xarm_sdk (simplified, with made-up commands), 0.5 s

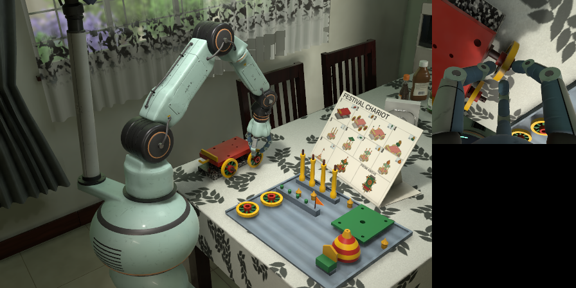R 500 -59 87, 5 19 -98, -27 -94 -19, 28, tips 0 -22 146, 19 11 146, -19 11 146. Base. Camera -853 -871 961, 71 53 -47, 57 -82 -6
arm.set_servo_cartesian([500.2, -59.2, 87.1, -168.9, 0.4, -15.8])
arm.set_gripper_position(169)
arm.move_thumb(0.0, -22.1, 146.3)
arm.move_index(19.4, 10.8, 146.3)
arm.move_middle(-19.4, 10.8, 146.2)
base.move(0.0, 0.0, 0.0)

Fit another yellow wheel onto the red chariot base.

arm.set_servo_cartesian([506.8, -43.8, 89.7, -160.5, 0.8, -15.7])
arm.set_gripper_position(172)
arm.move_thumb(0.0, -23.0, 146.6)
arm.move_index(19.9, 10.8, 146.9)
arm.move_middle(-20.0, 10.8, 146.7)
